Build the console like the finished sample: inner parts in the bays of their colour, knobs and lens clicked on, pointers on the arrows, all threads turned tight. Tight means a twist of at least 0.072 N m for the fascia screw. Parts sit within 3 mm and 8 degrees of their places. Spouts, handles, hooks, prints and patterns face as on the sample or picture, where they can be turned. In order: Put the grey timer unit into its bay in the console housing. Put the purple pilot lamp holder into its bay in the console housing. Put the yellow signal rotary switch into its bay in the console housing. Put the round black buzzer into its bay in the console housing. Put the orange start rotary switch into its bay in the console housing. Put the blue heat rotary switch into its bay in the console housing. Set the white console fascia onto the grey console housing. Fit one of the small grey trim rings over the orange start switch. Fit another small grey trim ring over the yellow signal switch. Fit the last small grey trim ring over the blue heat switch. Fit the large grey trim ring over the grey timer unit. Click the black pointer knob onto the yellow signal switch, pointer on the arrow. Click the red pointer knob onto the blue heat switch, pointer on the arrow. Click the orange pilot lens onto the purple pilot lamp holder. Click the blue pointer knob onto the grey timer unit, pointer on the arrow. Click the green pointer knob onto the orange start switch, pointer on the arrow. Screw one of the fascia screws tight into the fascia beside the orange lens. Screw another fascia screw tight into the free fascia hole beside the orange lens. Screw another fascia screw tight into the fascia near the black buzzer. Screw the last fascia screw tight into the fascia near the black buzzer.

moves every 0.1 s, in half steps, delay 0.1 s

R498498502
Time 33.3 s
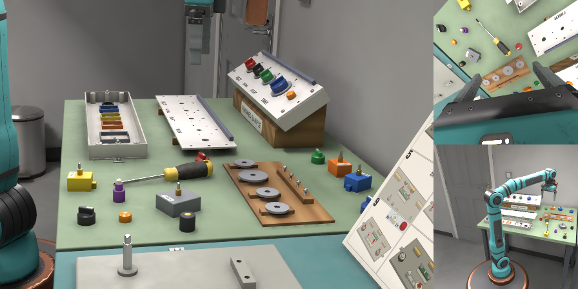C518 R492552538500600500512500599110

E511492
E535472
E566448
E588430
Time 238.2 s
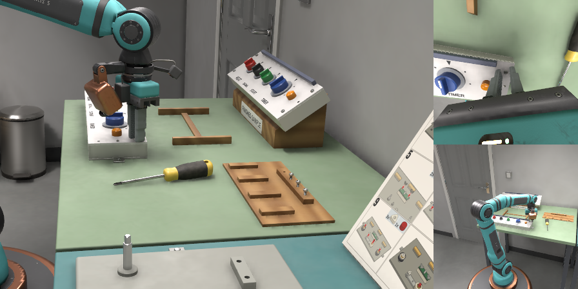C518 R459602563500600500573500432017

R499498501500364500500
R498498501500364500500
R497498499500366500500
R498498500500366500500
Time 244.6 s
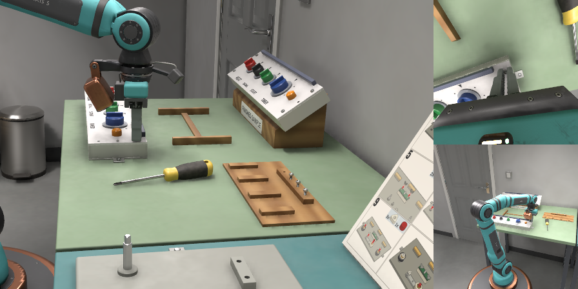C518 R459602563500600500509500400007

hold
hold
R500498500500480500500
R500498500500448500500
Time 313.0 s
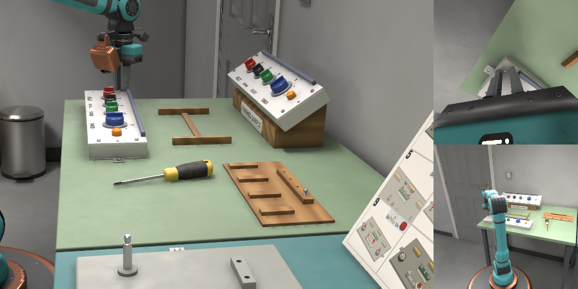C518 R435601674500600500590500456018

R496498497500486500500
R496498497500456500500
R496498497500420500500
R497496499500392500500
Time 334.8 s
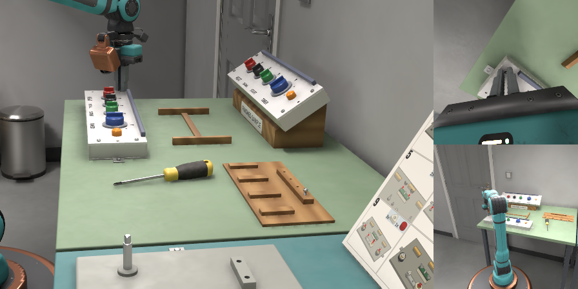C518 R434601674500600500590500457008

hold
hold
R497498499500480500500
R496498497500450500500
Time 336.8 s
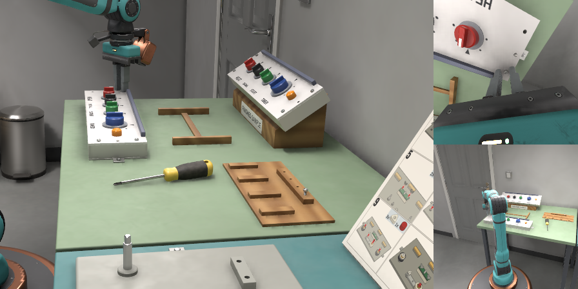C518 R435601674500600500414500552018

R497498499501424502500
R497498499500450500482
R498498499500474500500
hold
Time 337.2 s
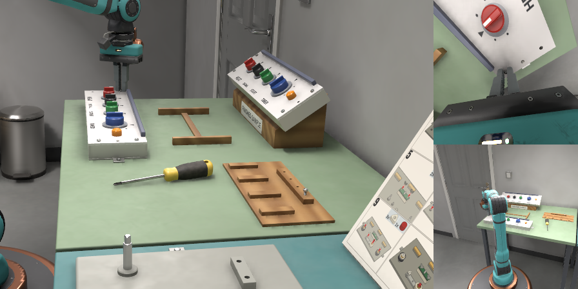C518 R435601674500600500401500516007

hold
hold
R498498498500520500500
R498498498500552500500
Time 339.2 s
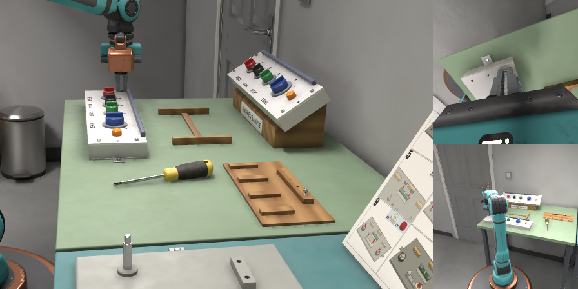C518 R435602674500600500600500506007

hold
hold
hold
R498498498500500498510
hold
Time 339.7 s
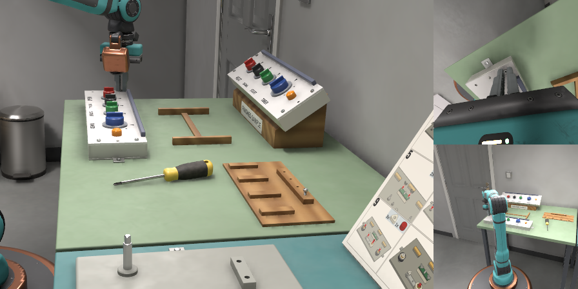C518 R435602674500600500600500495007

hold
R498496498
R498496498500492500500
R498496498500464500500
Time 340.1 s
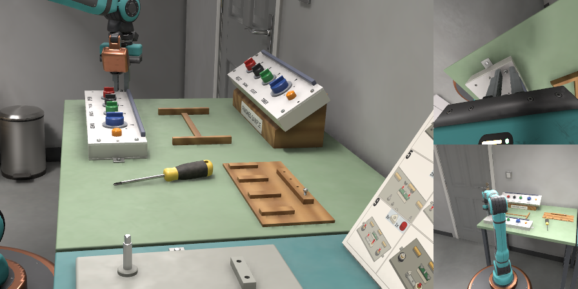C518 R434602674500600500600500496017

R498498498500430500500
R498498498500396500500
R498498500502378500500
R498498499502368501500
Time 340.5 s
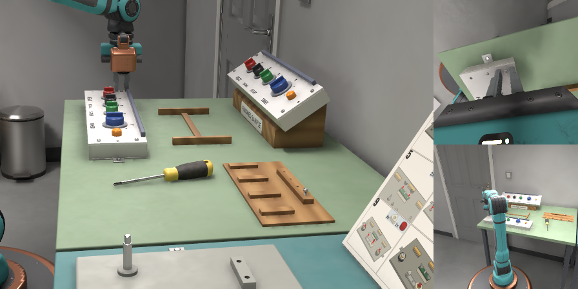C518 R434601674500600500592500539017

R498498499500366500500
R498498499500364500500
R499496498500364500500
R497496499500364500500
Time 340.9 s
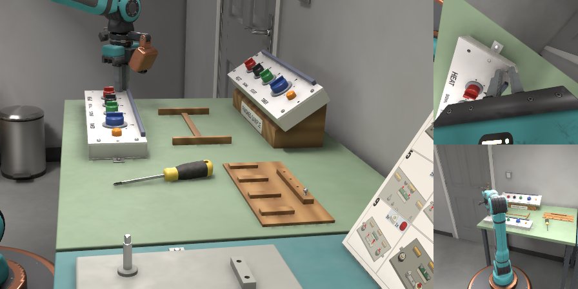C518 R435602674500600500544500590017

R498496499502366500500
R498498498502378500500
R498498498502394500500
R499498497500422500500
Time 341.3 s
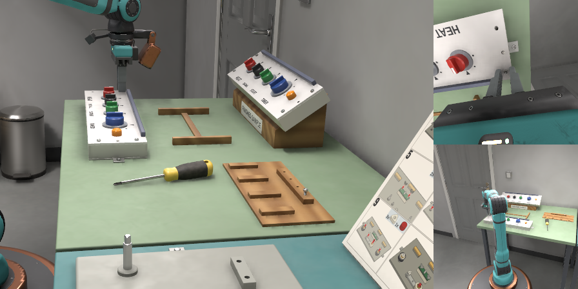C518 R435601674500600500458500591017

R498498499500450500483
R498498499500476500500
R497498497501490498500
hold
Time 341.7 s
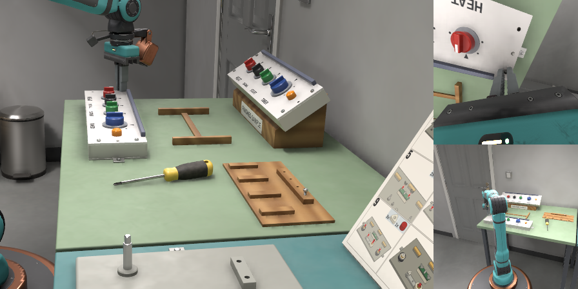C518 R435601674500600500434500575007

hold
R497498497500526500500
R497498497499560501500
R497498497499596502500
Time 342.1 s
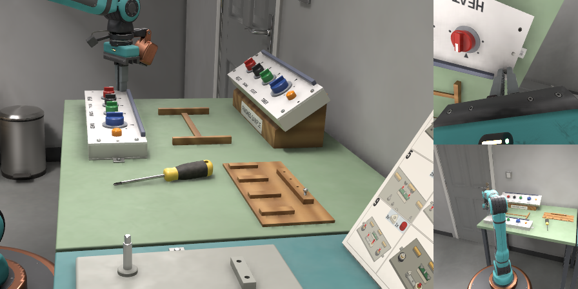C518 R434601674500600500434500576007

R499498497500618500500
R499498497500628500500
R501498498498632499500
R498498498498632500500
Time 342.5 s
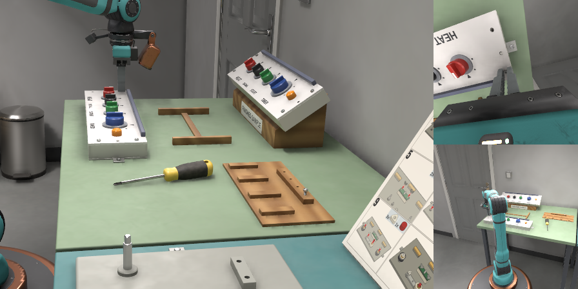C518 R434601674499600501493499600007

R499498496498632498500
R497498497499634498500
R498498497500634500500
R497498497499632501500
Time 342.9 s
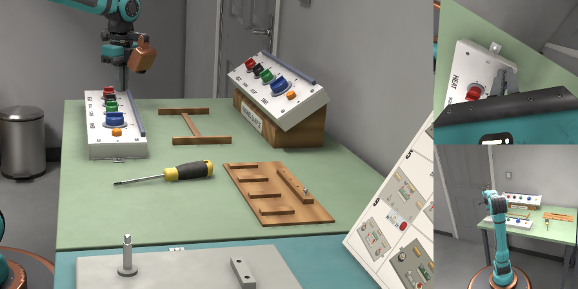C518 R435602674500600500574499567007

R497496498499620502500
R496496498499602502500
R498496500500566500500
hold
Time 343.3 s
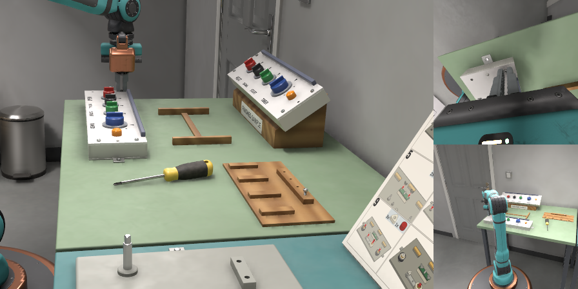C518 R435602674500600500600500504007

R498498498500510500500
hold
hold
R498498498500500500510
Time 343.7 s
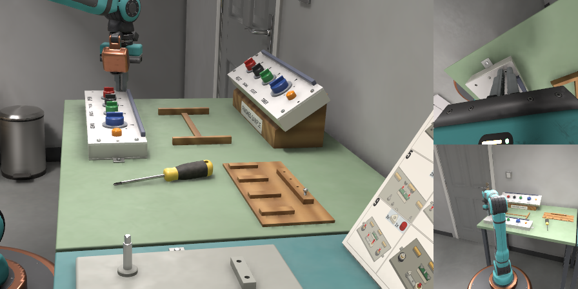C518 R435602674500600500600500495007

hold
hold
hold
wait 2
R498484498
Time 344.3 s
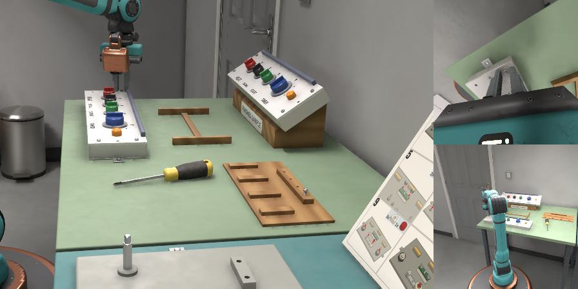C518 R434602674500600500600500495017

R500474494500498500500
R511464477500490500500
R528466455500480500500
R548474425500466500500
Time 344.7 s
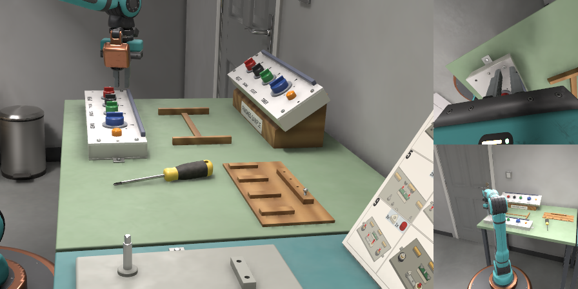C518 R436597670499600500600501500017

R564486398500454498500
R575494380500446498500
R582496372500442498504
R582496369500442500500
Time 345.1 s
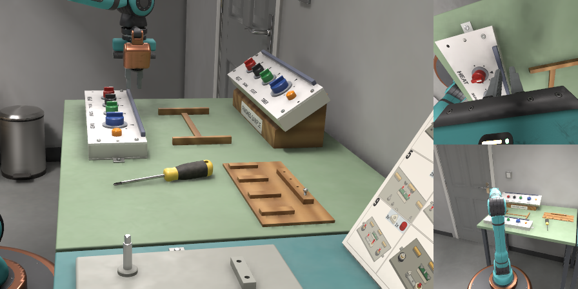C518 R447595654500600500597500526017

R583496369498442499500
R583496368498442499500
R585496368499440497500
R585496367499440497500
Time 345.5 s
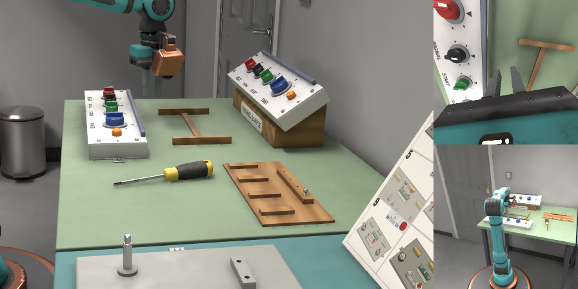C518 R464595629499600501579500561021

R583496367498440499500
R584496367497440497500
R583498368497440497500
R584498368498440497500
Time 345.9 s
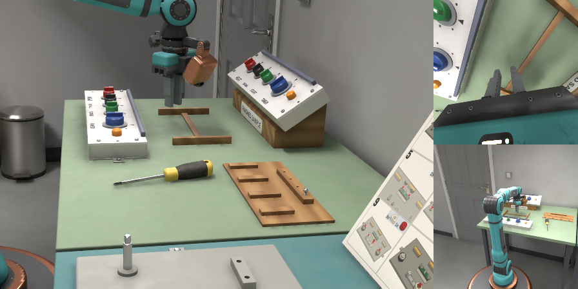C518 R479594606500600501552500586021

R584498368499442498500
R585496368497442499500
R584496367497442499500
R583496368498440499500
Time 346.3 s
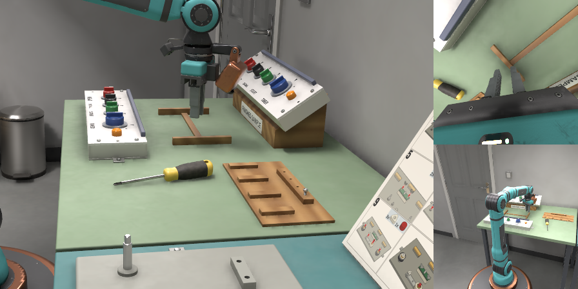C518 R494594583500600501519500598021

R585498370498440500500
R584498369498440500500
R585498370498440500500
R584496369500440498500
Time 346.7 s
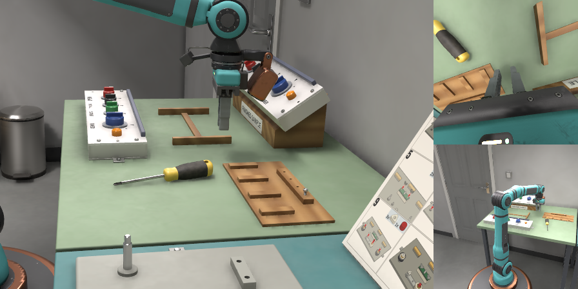C518 R509594561499600500482500598021

R585496369500440498500
R584496370499442498500
R583498371498442499500
R582498373498442499500
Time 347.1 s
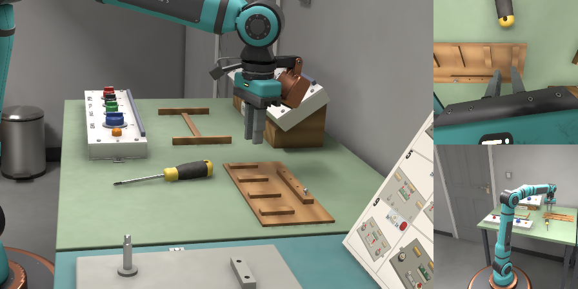C518 R524593538500600500449500586021

R578498377500444500500
R572498387498448499500
R561500402498454499500
R550506423497464500500
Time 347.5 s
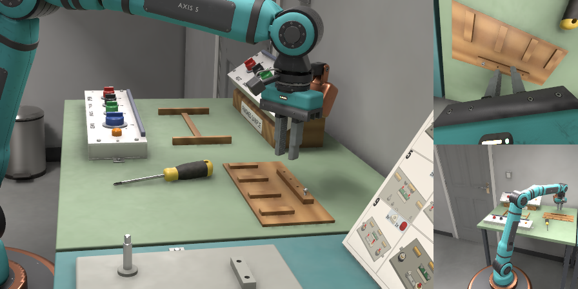C518 R536594519500600501426499567021

R539510441499472498500
R525516463500482500500
R511514480500490500500
R503510493
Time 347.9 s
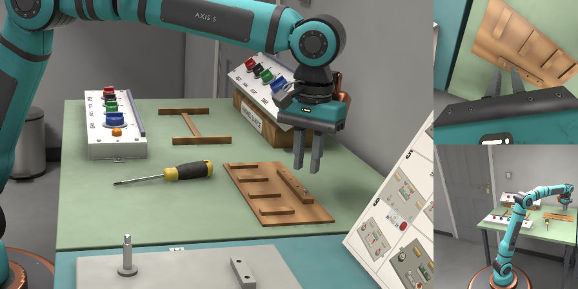C518 R542597509500600501416499554021

R500502500
hold
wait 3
R498496504
R499496506
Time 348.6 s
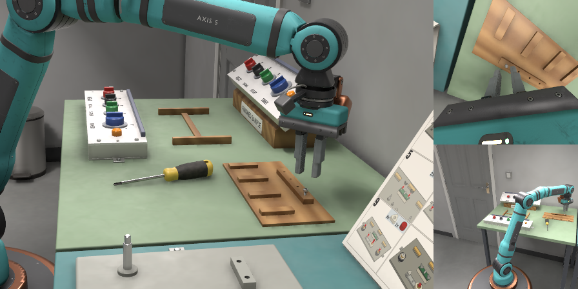C518 R543597508500600500416500554021

hold
hold
hold
R497508502
R497518502
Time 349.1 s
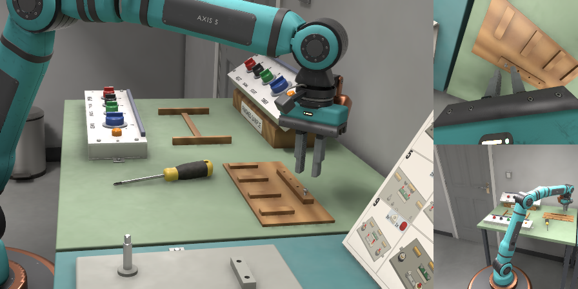C518 R543597509500600500416500554021

R497530502
R498536501
R498532501
R498522501
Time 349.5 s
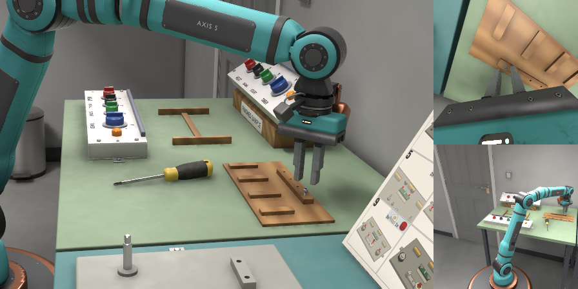C518 R542603509500600500416499554021

R499510503
hold
hold
R497498502499500498479
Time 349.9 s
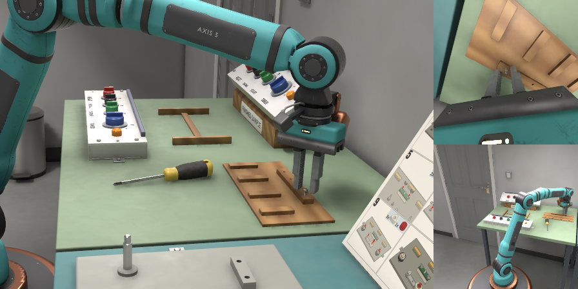C518 R543605509500600500416500554021

hold
hold
hold
hold
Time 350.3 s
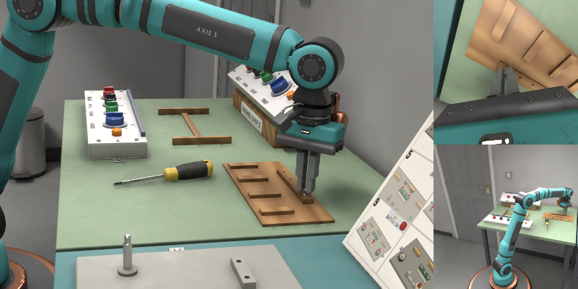C518 R542605509500600500416500554008

hold
R498486501
R498476501
R498464501
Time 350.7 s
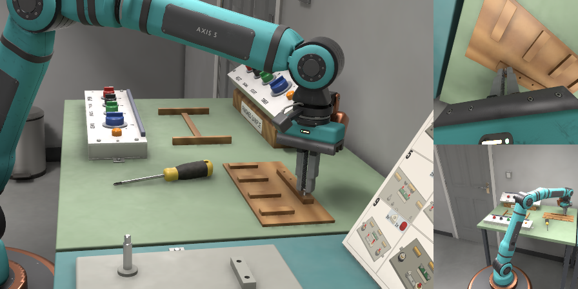C518 R542604509500600500416500554007

R498456504
R495432508500498500500
R487410518500492500500
R470406535500482500500
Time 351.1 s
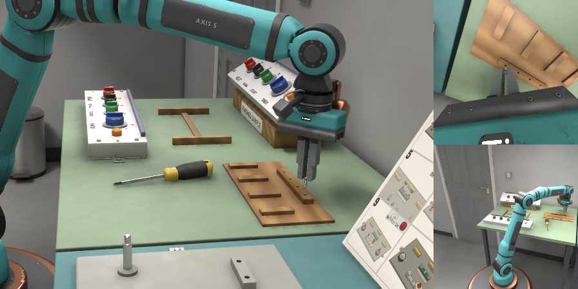C518 R542596509500600500415500553007

R452420560500470500500
R431450588500456500500
R413474610500446500500
R403492623500438500500
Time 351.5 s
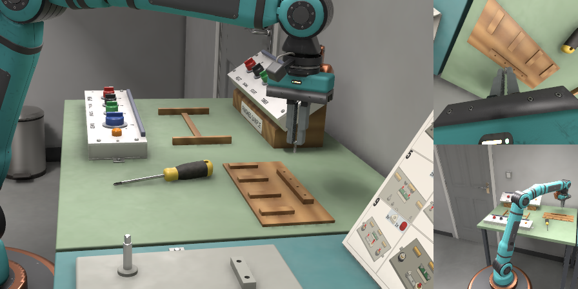C518 R534584520501600500407501536007

R398498626501436502500
R400498627500436502500
R399498627500436502500
R397498628500436500500
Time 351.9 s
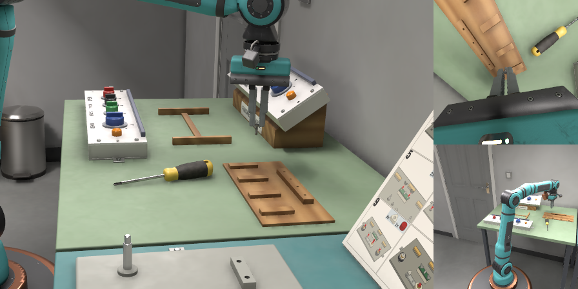C518 R516583542500600499400500498007

R398498627502436500500
R399498627502436500500
R399498626501434502500
R397498628501434503500
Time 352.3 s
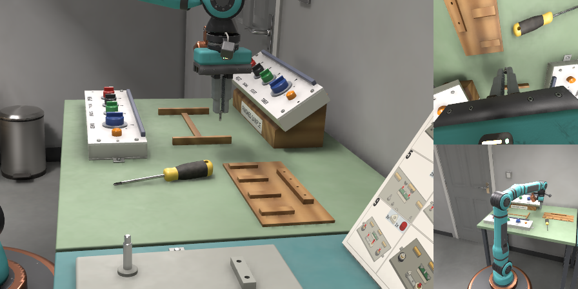C518 R501583562501600499407500464007

R397496627502434501500
R399498628502436501500
R399498627502436501500
R399498628501436501500
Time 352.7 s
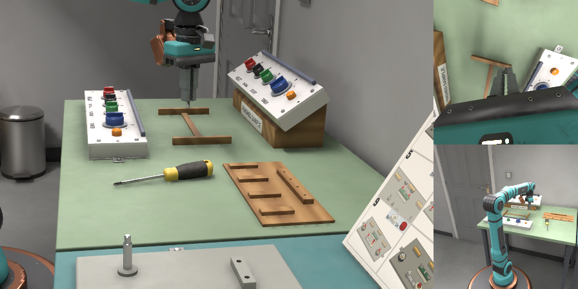C518 R481583587500600499432500427007

R399498625503436500500
R398496627503434501500
R398498625503434501500
R398498627501434502500
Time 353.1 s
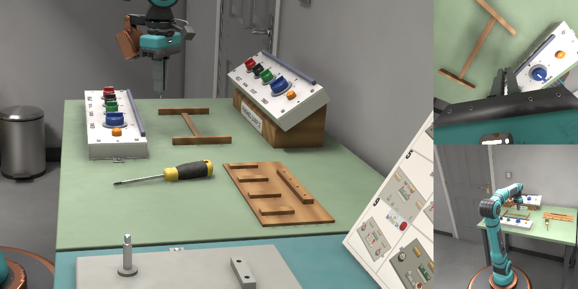C518 R466583606501600499460500408007

R399498626501436502500
R398498628502436502500
R399498628502436502500
R398496629502434502500
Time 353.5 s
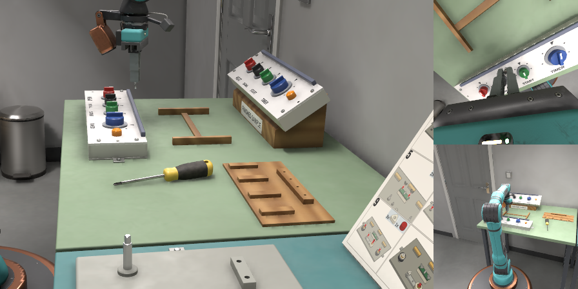C518 R448583628500600499499499400007

R399496628502434502500
R399496628502436500500
R403500624502438501500
R411510613502444501500
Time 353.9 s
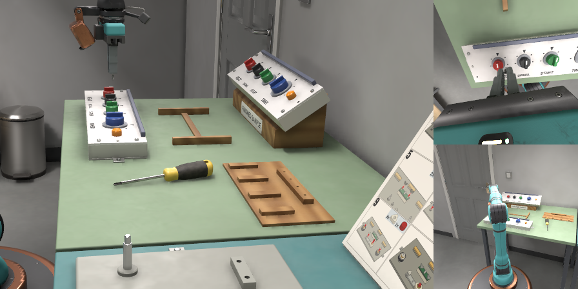C518 R430583650501600499537499407007

R424524596501452503500
R444542569501466503500
R465552544502478501500
R484548523
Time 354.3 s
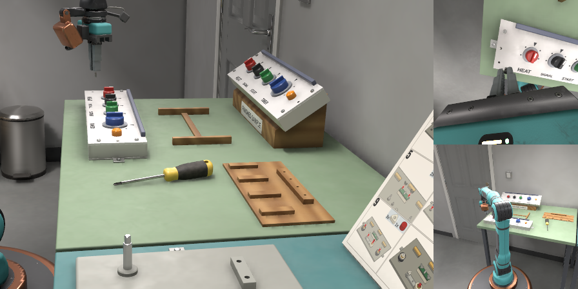C518 R416588668500600499565499424007

R492534509
R497516503
hold
hold
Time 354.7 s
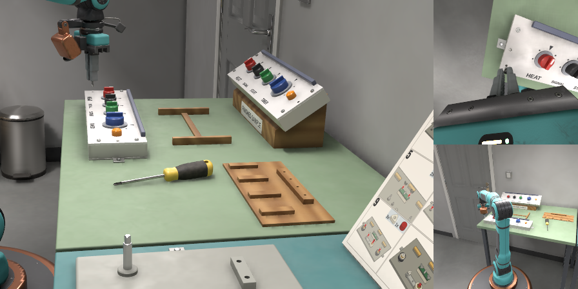C518 R415594670500600500567500426007

hold
R499498499
hold
R498500496
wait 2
R500498497
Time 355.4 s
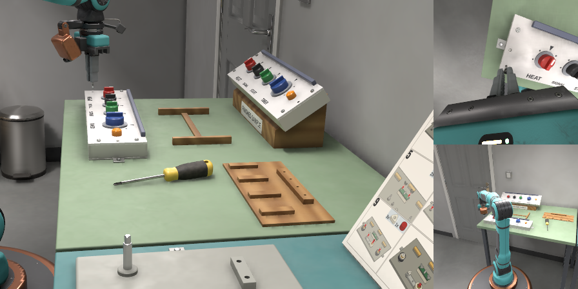C518 R415595670500600500567500426007

hold
hold
hold
R496504499
R496510499501500501500
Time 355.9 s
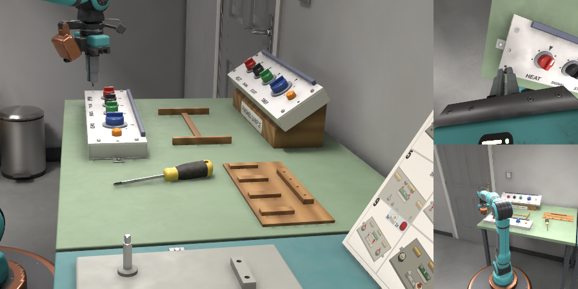C518 R415595669500600500567500426007

R496514499
R499514499
hold
hold
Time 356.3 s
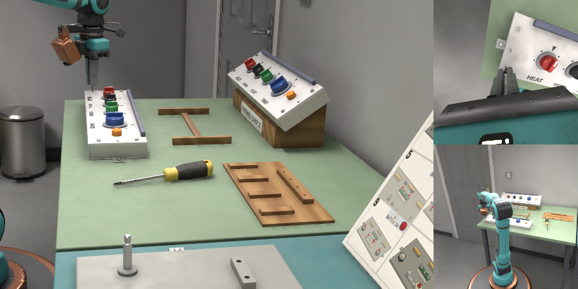C518 R415597669499600501567501426007

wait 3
R497500500
R497504500
R497508500
R499506499
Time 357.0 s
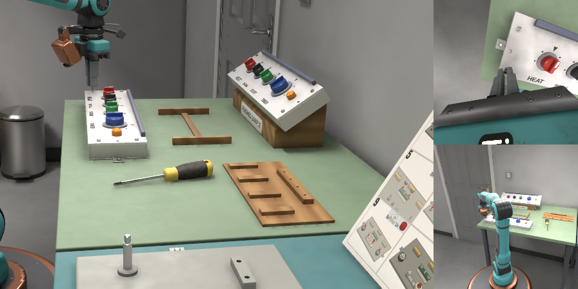C518 R415598669499600501567501426007

hold
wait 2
R499504499
R499508499
R499510499
